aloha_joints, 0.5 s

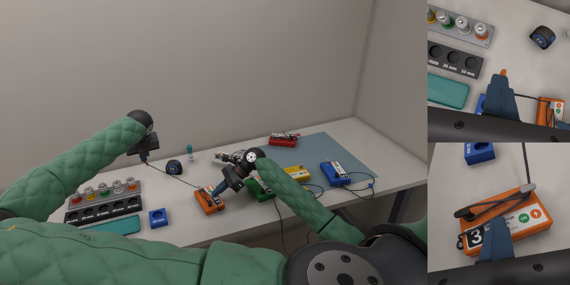R joints 29 -9 -23 81 50 -83 122, 797 231 43, 1 80 -60, 100 -1 1, 0. L joints 89 64 -95 100 67 -67 -133, 867 468 234, 44 8 -89, 10 -99 -4, 0. Torso joints 735. Camera -66 406 845, 82 -18 -54, -26 -96 -8
[1.559, 1.110, -1.660, 1.744, 1.173, -1.163, -2.320, 0.00, 0.500, -0.152, -0.405, 1.417, 0.877, -1.444, 2.127, 0.00, 0.735]

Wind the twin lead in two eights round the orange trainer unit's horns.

[1.614, 1.092, -1.648, 1.872, 1.178, -1.262, -2.199, 0.00, 0.499, -0.150, -0.411, 1.406, 0.868, -1.443, 2.127, 0.00, 0.736]
